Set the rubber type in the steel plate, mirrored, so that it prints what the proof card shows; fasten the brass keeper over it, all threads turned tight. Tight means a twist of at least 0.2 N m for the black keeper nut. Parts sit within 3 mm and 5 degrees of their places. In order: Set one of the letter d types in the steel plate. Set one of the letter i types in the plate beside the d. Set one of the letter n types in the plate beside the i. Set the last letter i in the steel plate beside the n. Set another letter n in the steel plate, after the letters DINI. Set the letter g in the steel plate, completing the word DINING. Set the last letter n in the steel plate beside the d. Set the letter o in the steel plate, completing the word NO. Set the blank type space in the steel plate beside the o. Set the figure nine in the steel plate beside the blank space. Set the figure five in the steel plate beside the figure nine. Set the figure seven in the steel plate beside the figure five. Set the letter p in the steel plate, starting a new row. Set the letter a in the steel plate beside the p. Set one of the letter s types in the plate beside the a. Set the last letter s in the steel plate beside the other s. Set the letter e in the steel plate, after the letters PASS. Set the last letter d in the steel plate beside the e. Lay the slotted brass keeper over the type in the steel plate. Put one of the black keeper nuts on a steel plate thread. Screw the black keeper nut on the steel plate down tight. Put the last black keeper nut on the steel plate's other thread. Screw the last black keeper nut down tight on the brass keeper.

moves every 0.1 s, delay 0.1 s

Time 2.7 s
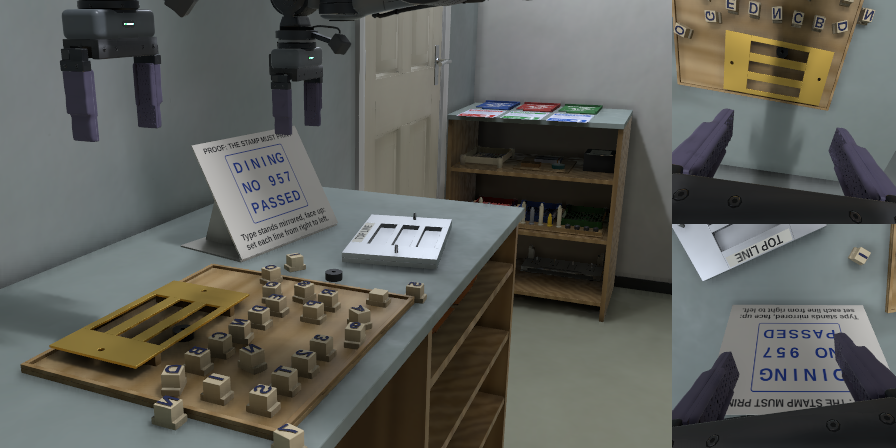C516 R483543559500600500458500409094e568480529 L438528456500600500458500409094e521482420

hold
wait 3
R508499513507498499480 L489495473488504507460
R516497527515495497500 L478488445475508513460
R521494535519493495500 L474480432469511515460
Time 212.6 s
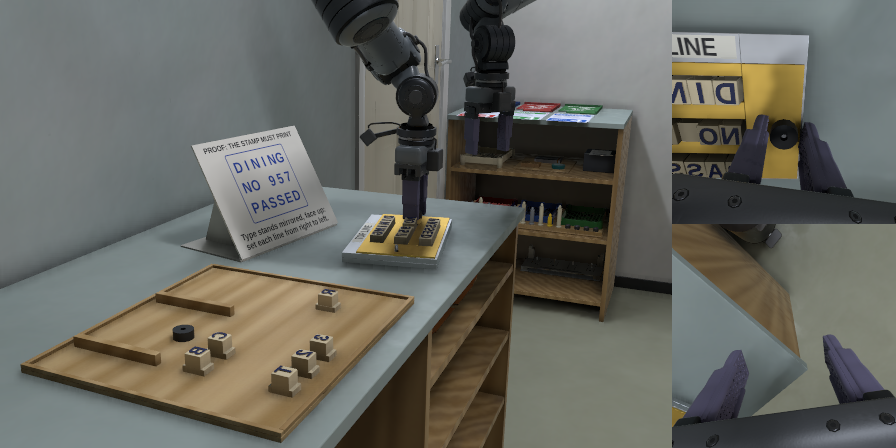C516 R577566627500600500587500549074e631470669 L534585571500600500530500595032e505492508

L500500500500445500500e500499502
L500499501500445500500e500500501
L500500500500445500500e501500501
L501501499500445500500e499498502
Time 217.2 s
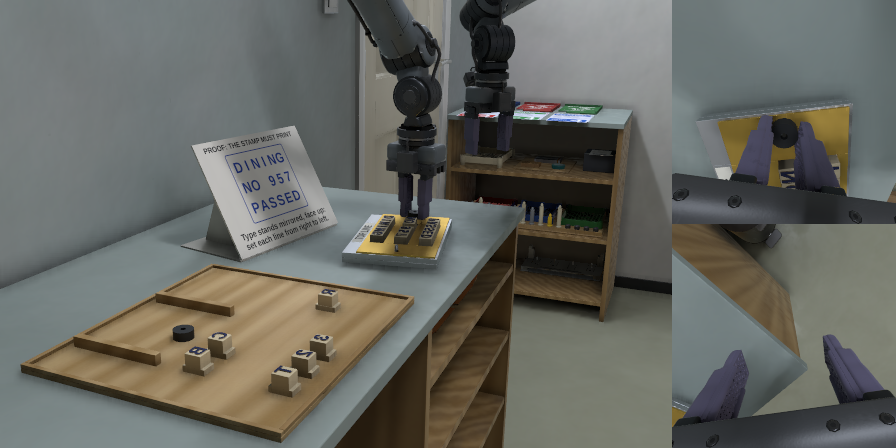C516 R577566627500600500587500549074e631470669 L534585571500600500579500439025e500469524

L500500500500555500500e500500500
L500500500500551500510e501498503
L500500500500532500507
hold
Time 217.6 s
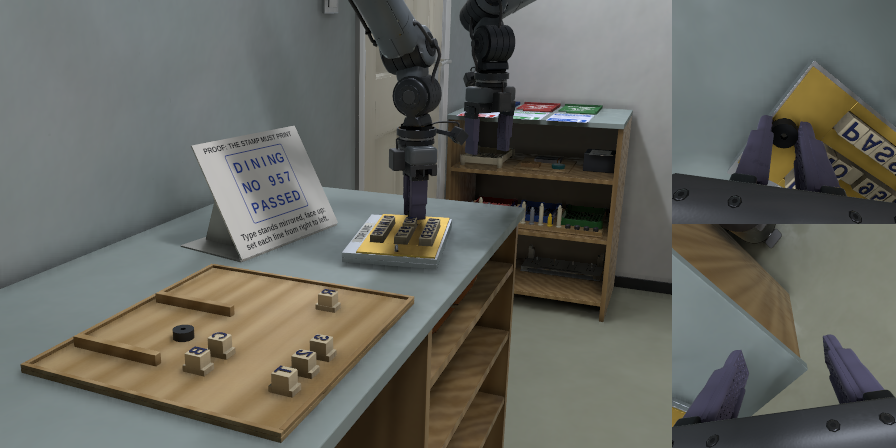C516 R577566627500600500587500549074e631470669 L534585571500600500515500401025e500468525

hold
hold
hold
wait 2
L500500500500475500500
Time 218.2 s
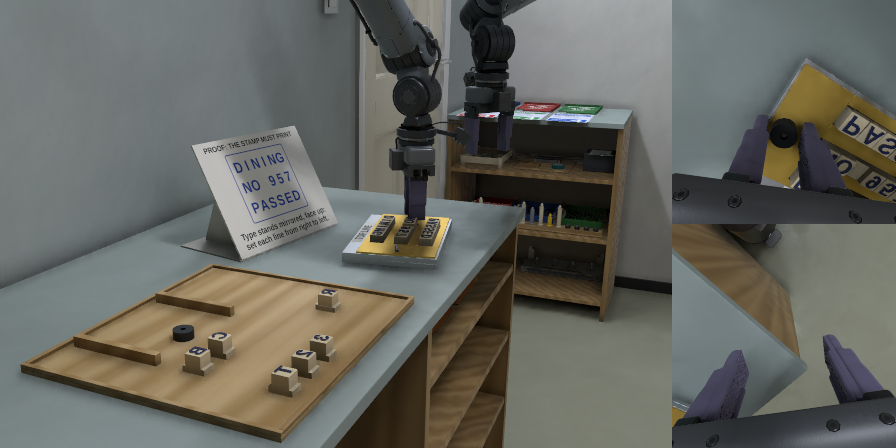C516 R577566627500600500587500549074e632470669 L534585571500600500511500401032e500468526

L500500500500451500500
L501501500500442500500
L500501500500441500500
L500500500500441500500
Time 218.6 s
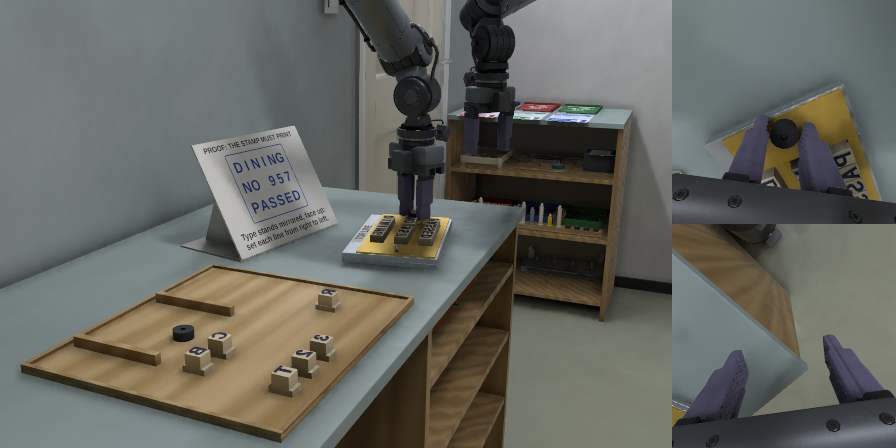C516 R577566627500600500587500549074e632470669 L534585571500600500572500431032e500474521

L500500500500441500500
L500500500500441500500
L500500500500442500500
L500500500500442500500
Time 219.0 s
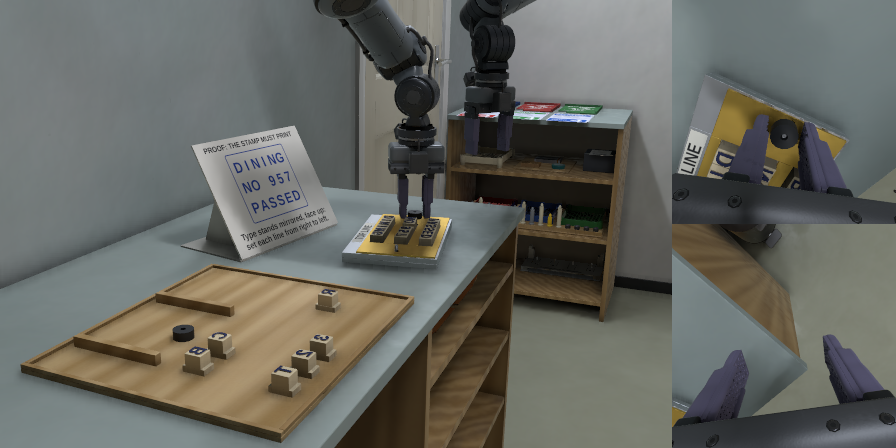C516 R577566627500600500587500549074e632470669 L534585571500600500599500513032e501483514

L500500500500441500500
L500501500500441500500
L500501500500441500500
L500500500500441500500
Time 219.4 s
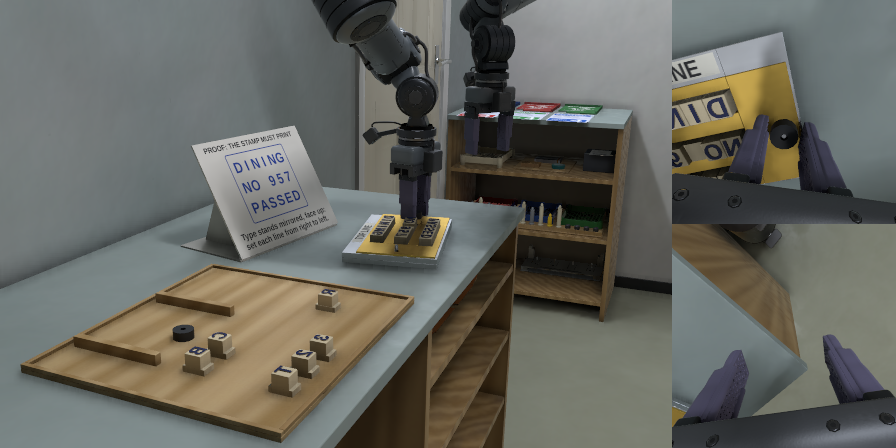C516 R577566627500600500587500549074e631470669 L534585571500600500552500585032e504491508

L500500500499442500500e507510496
L500500500499442500500e504504500
L500500501500441501500e501501501
L500500500500441500500e499499501
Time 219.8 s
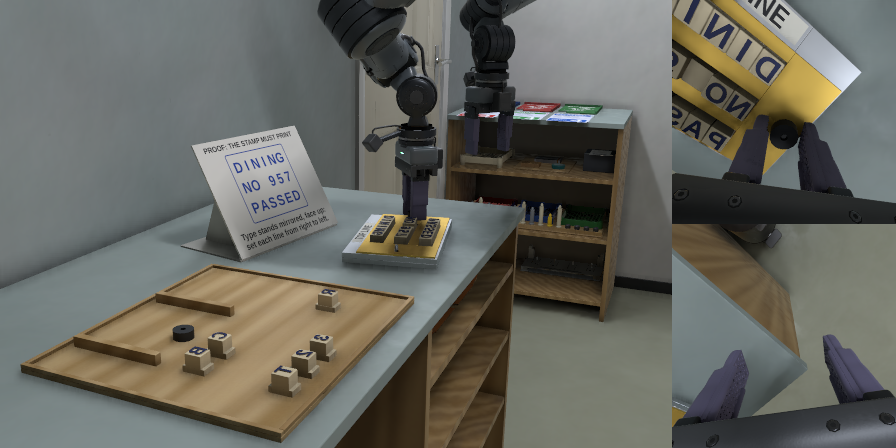C516 R577566627500600500587500549074e631470669 L534585571500600500466500594032e508496506

L500500500500441500500e500500500
L500500500500441500500e500499500
L501500500500441500500e499498501
L500500500500441500500e500500500
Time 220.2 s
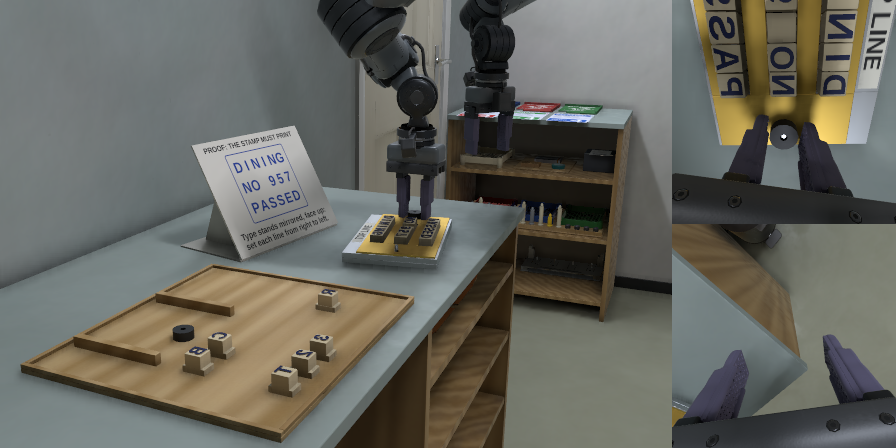C516 R577566627500600500587500549074e631470669 L534585571500600500406500533032e508496506

L500500501500445500483e501502499
L500500500500466500500
L500500500500488500500
hold
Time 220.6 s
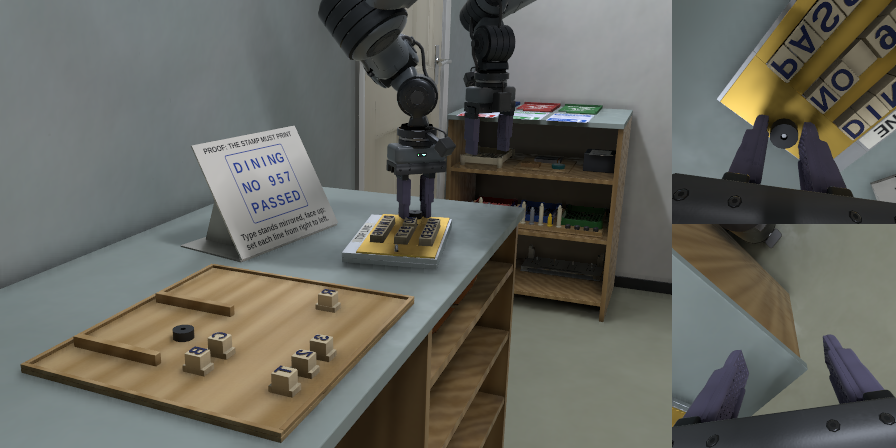C516 R577566627500600500587500549074e631470669 L534585571500600500405500470032e508497506

hold
hold
hold
hold
L500500500500525500500e489483509
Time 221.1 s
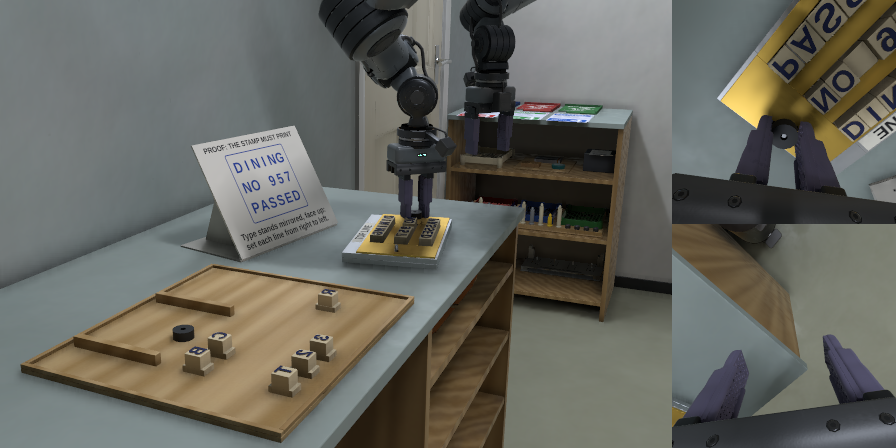C516 R577566627500600500587500549074e632470669 L534585571500600500405500470025e508497506

L500500500500550500500
L500500500500558500500
L500500500500558500500e491480512
L500500500500559500500
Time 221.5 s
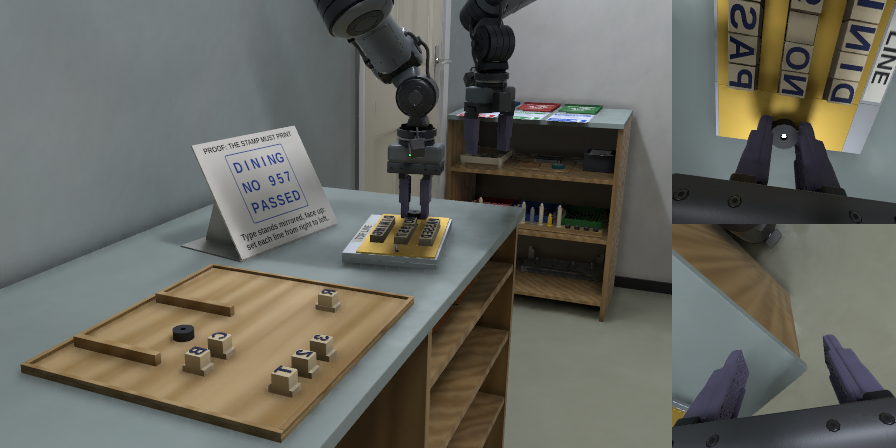C516 R577566627500600500587500549074e631470669 L534585571500600500408500538025e504490510

L500500500500559500500
L500500500500559500500
L500500500500559500500
L500500500500559501500
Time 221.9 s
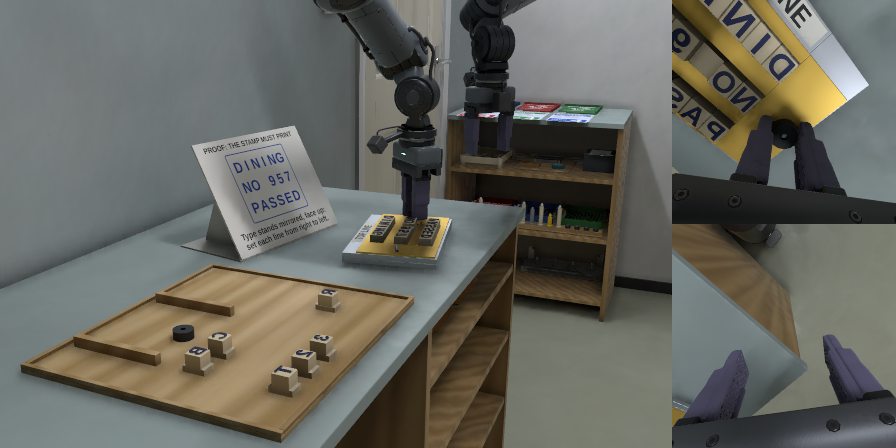C516 R577566627500600500587500549074e631470669 L534586571500600500472500596025e501481515

L500500500500559501500
L500500500500559500500
L500500500500559500500
L500500500500559500500
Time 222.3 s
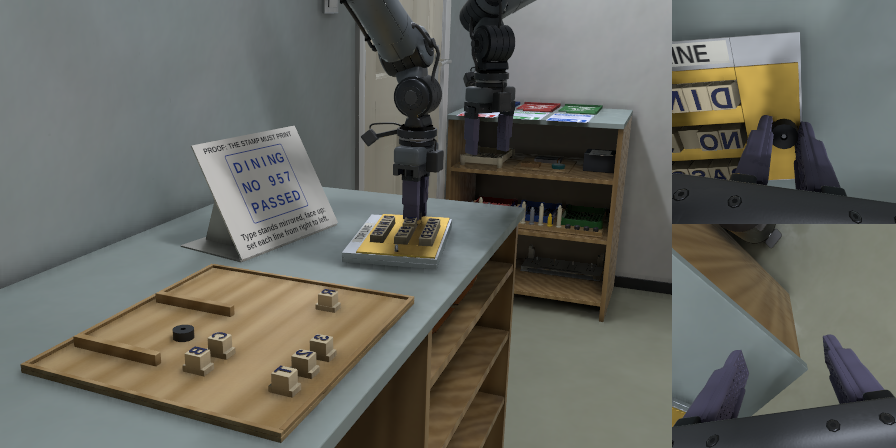C516 R577566627500600500587500549074e631470669 L534586571500600500557500582025e500473522

L500500500500558500500e502486512
L500500500500558500500e500493504
L500500500500559500500e500498501
L500500500500559500500e500499500
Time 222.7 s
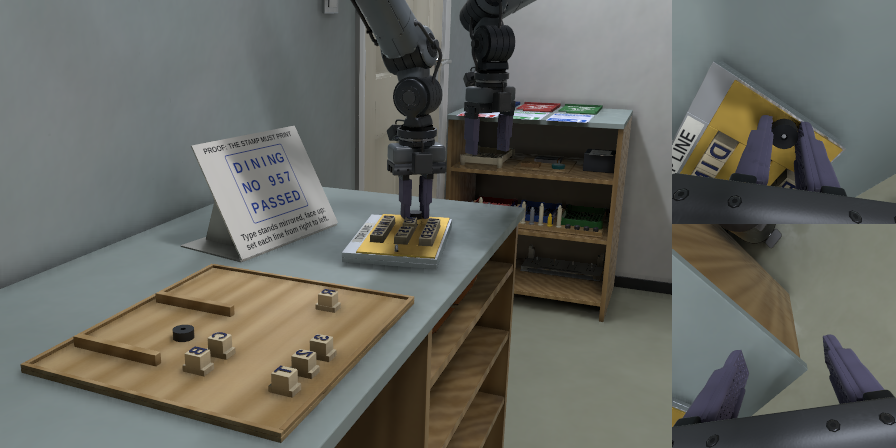C516 R577566627500600500587500549074e631470669 L534586571500600500600500507025e501467526

L500500500500559500500e500500500
L500500500500560500500e499501498
L500500500500560500500e499501498
L500500500500560500500e501497503
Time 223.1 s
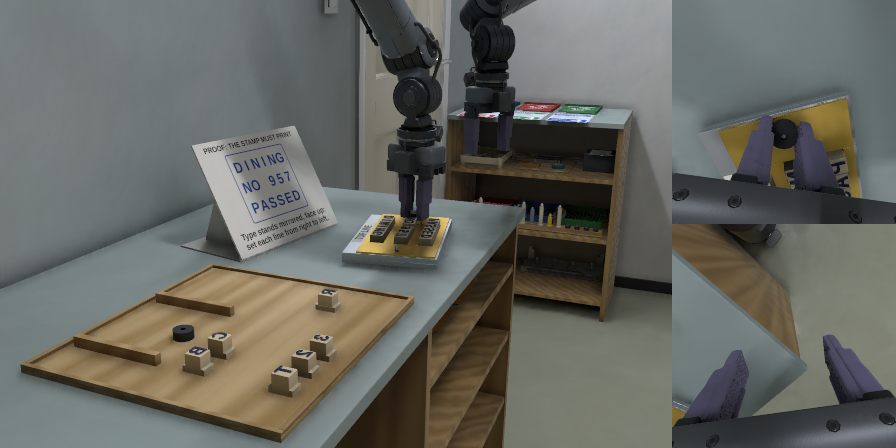C516 R577566627500600500587500549074e631470669 L534586571500600500569500427024e501467526

L500500500500556500500e500496502
L500500500500535500500
L500500500500513500500
hold
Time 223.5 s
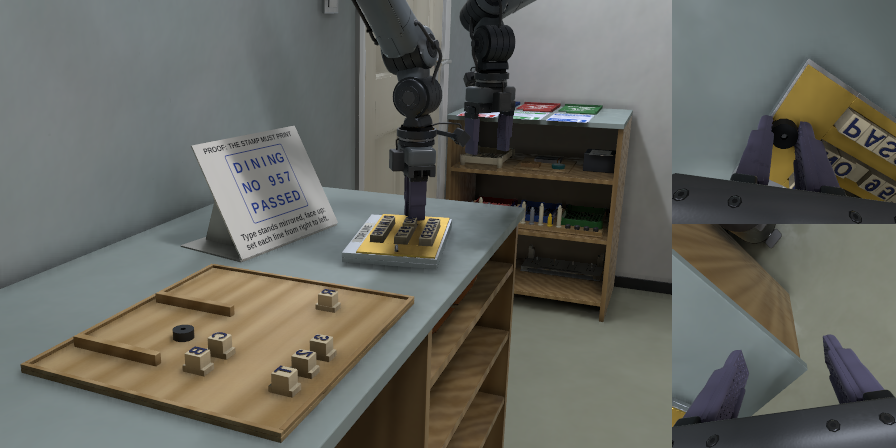C516 R577566627500600500587500549074e632470669 L534586571500600500511500401024e501466527

hold
L501500500500506500500
L501500500500512500500
L500500500500515500500
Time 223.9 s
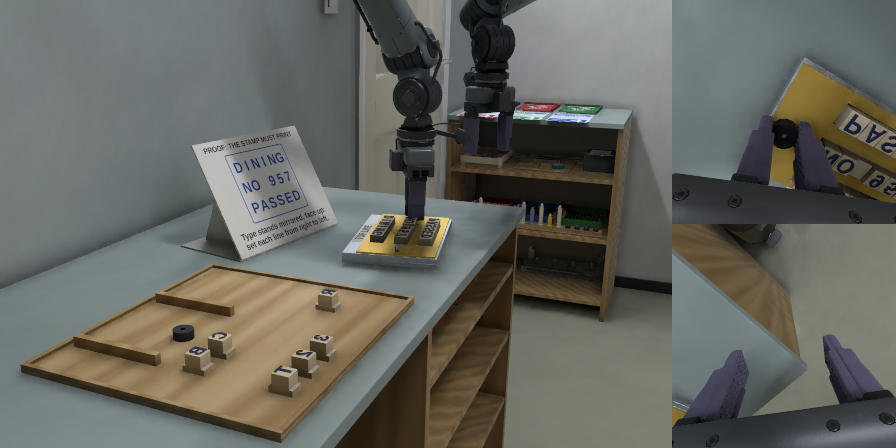C516 R577566627500600500587500549074e631470669 L534586571500600500505500400024e501466527

L500500500500515500500
L499499500500510500500
hold
hold
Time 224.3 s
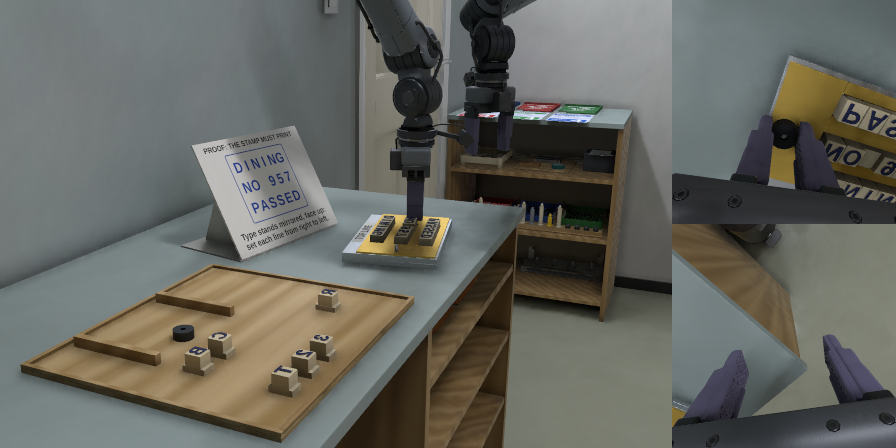C516 R577566627500600500587500549074e631470669 L534586571500600500490500401024e502464529

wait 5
L499499500500507500500
L499499500500513500500
L500499500500515500500
L500499500500514500500
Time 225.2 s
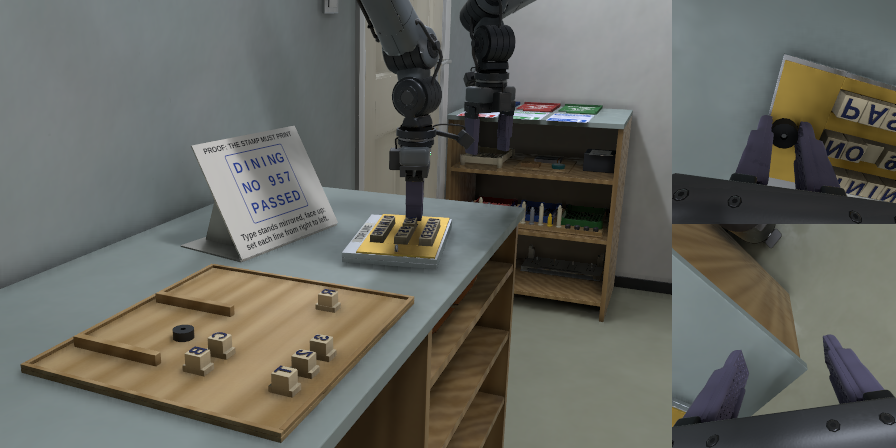C516 R577566627500600500587500549074e631470669 L534586571500600500481500402025e502463530

L500499500500509500500
hold
hold
L500499500500501500510
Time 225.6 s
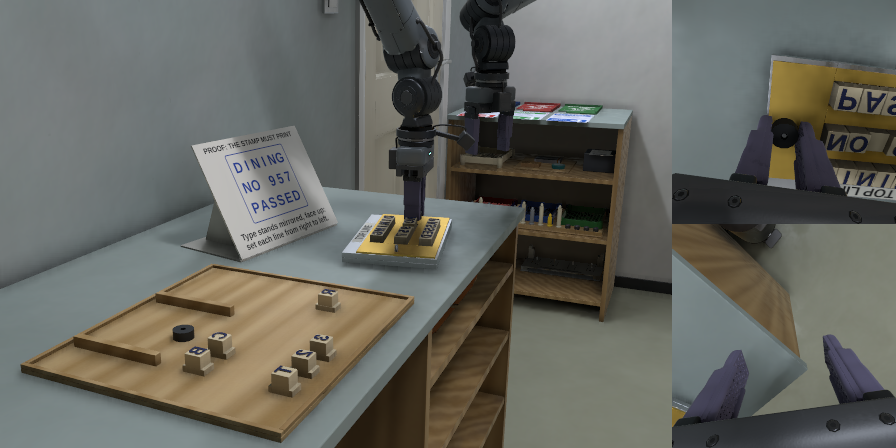C516 R577566627500600500587500549074e631470669 L534586571500600500469500405025e502461531

L500499500500501500507
hold
hold
hold
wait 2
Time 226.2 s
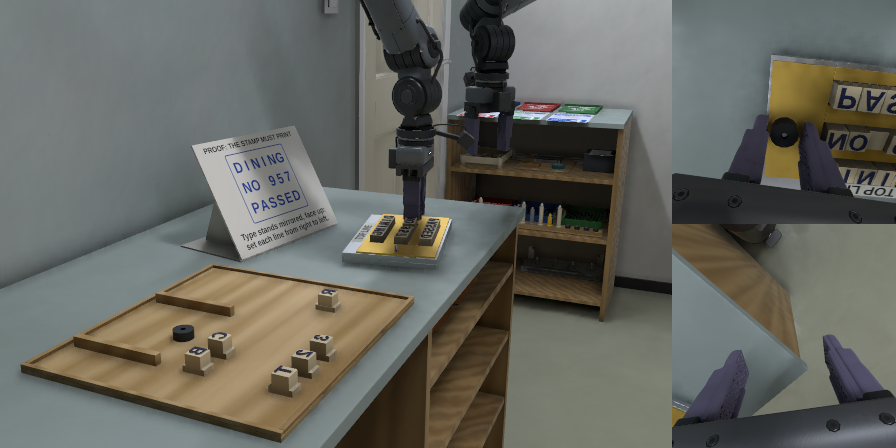C516 R577566627500600500587500549074e631470669 L534585571500600500468500405032e502461531

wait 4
L501501500
hold
hold
hold
L500490500500500500503
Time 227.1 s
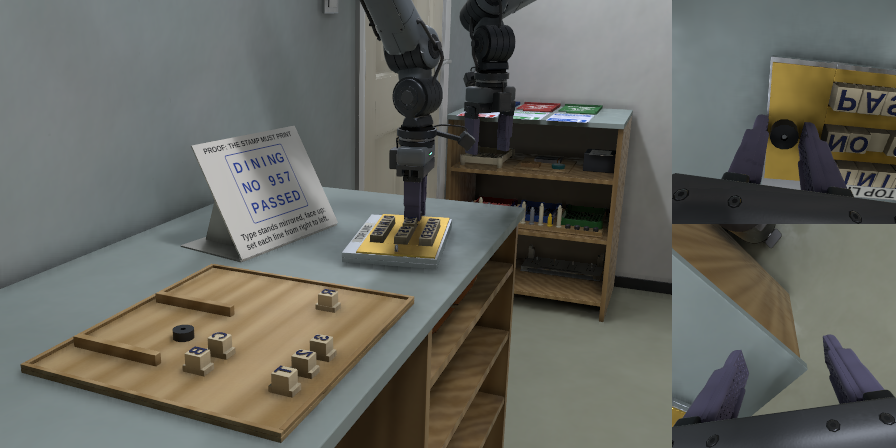C516 R577566627500600500587500549074e631470669 L534586571500600500468500405032e503461531

L498480497500499500500
L489476485500497500500
L479479470500494500500
L470487457500490500500
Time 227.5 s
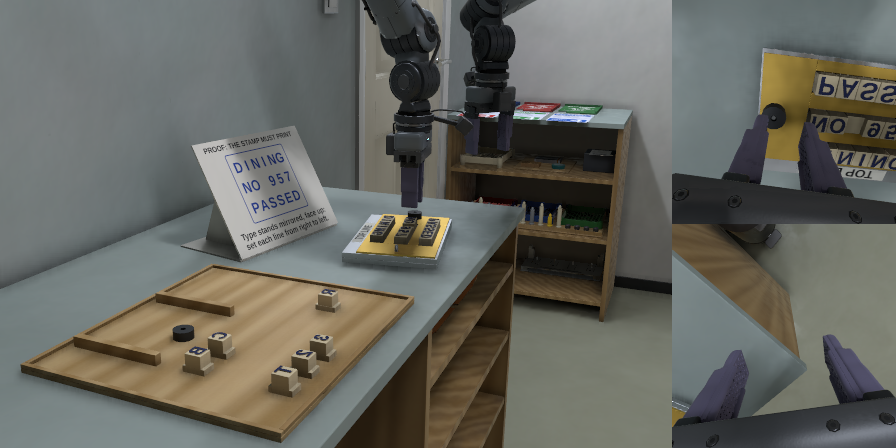C516 R577566627500600500587500549074e632470669 L531577567500600500471500404034e499456529

L466496450500488500500
L464500448500487499500
L464501447500485499500
L464500447500484500500e483501434
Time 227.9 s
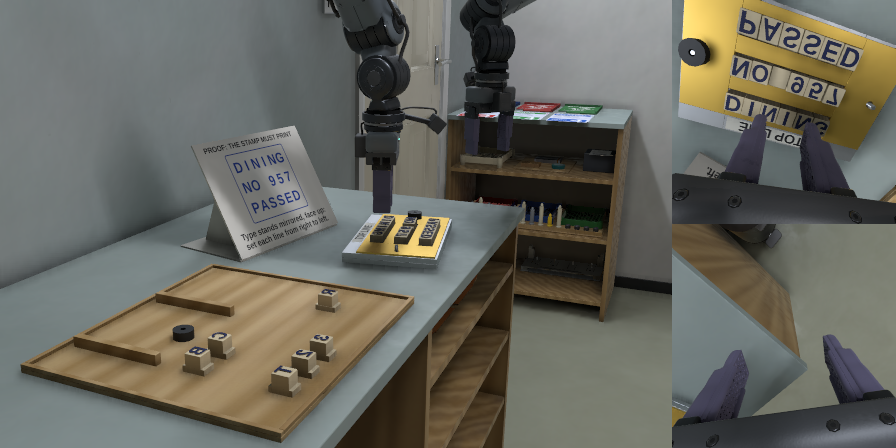C516 R577566627499600500587500549074e632470669 L516575545501600500489500401035e487450509

L464500447500483500500e488504428
L464501446499483500500e495506426
L464500448500482500500e503507427
L464500447500481500500e508502432
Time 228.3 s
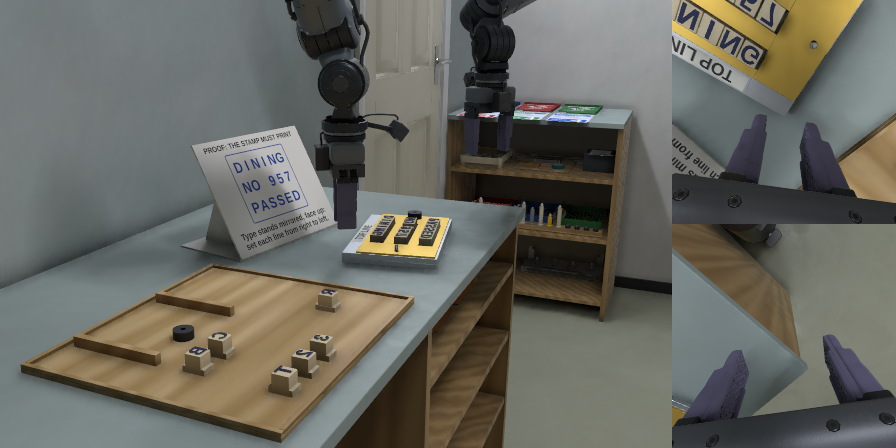C516 R577566627499600500587501549074e632470669 L500575522500600500515500401035e482451478

L464500446500482500500e511496443
L463500447500482500500e516500445
L463500447499482500500e519502448
L464501446499482500500e518499458
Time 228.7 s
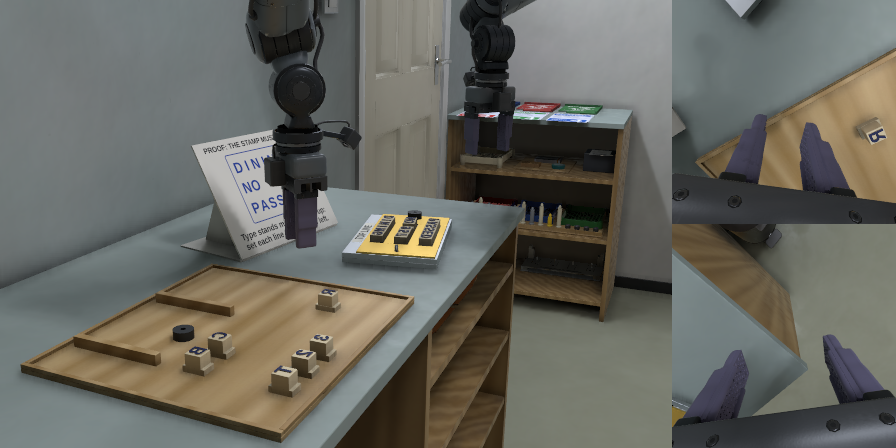C516 R577566627499600500587500549074e632470669 L484575499501600501543500409035e486451451

L464501447500483501500e516496467
L464500448500484501500e514495474
L464500448500485500500e511495481
L464500449500487500500e506494489
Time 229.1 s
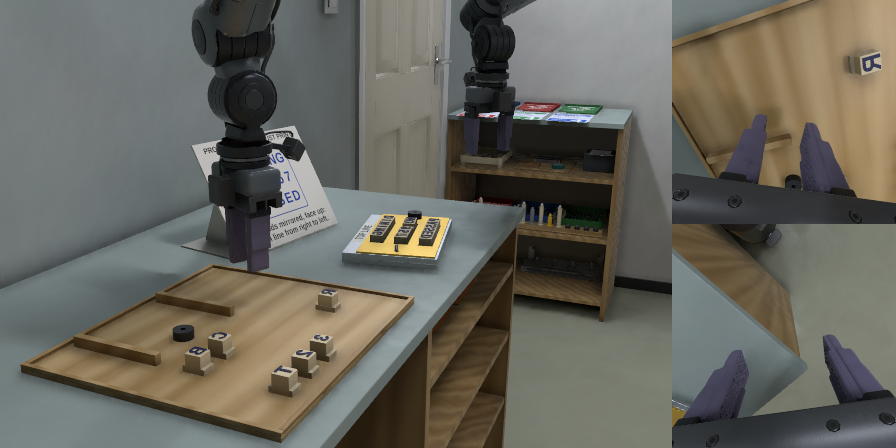C516 R577566627499600500587500549074e632470669 L468576475500600500564500423035e494450435

L466501451500489500500e502494496
L472506460500491500500e499499502
L479512470500494501500e497507505
L490516484499497500500e498509507
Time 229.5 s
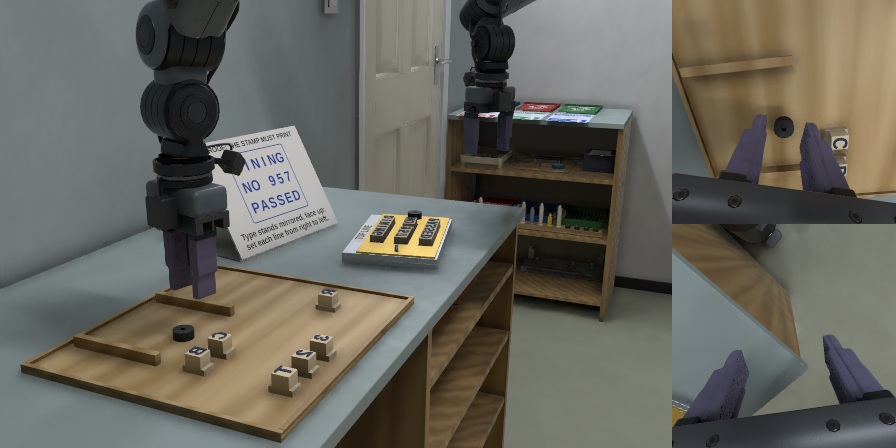C516 R577566627499600500587500549074e632470669 L454577456500600501575500434035e495448433

L497514495e497508508
L499509500
hold
hold
